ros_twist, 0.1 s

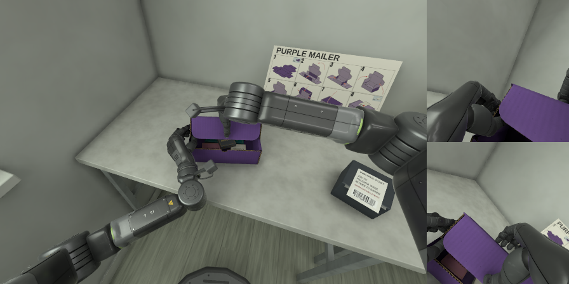R 541 -7 150, 17 0 -98, 97 16 17, 63, tips 15 7 125, 21 86 125, 4 85 125, -13 85 122, -27 88 109. L 543 104 110, 95 -22 -20, -30 -80 -52, 2, tips 19 -36 125, 21 -58 127, 4 -48 124, -11 -46 119, -28 -50 109. Base. Head 3 44. Camera 109 5 544, 67 4 -74, 5 -100 0

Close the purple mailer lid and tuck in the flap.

right_twist: {linear: {x: 0.000, y: 0.000, z: 0.000}, angular: {x: 0.00, y: 0.00, z: 0.00}}
right_gripper: {position: 0.048}
right_thumb: {thumb_x: -0.004, thumb_y: 0.027, thumb_z: -0.001}
right_index: {index_x: 0.000, index_y: -0.020, index_z: 0.000}
right_middle: {middle_x: 0.000, middle_y: -0.015, middle_z: 0.000}
right_ring: {ring_x: 0.000, ring_y: -0.030, ring_z: 0.000}
right_little: {little_x: 0.000, little_y: -0.030, little_z: 0.000}
left_twist: {linear: {x: -0.003, y: 0.002, z: 0.004}, angular: {x: 0.00, y: 0.00, z: 0.00}}
left_gripper: {position: 0.009}
left_thumb: {thumb_x: -0.006, thumb_y: 0.038, thumb_z: -0.005}
left_index: {index_x: 0.001, index_y: -0.032, index_z: -0.010}
left_middle: {middle_x: 0.000, middle_y: -0.054, middle_z: 0.004}
left_ring: {ring_x: 0.000, ring_y: -0.058, ring_z: 0.005}
left_little: {little_x: 0.001, little_y: -0.044, little_z: 0.000}
cmd_vel: {linear: {x: 0.000, y: 0.000}, angular: {z: 0.00}}
head: {pan: 0.00, tilt: 0.00}
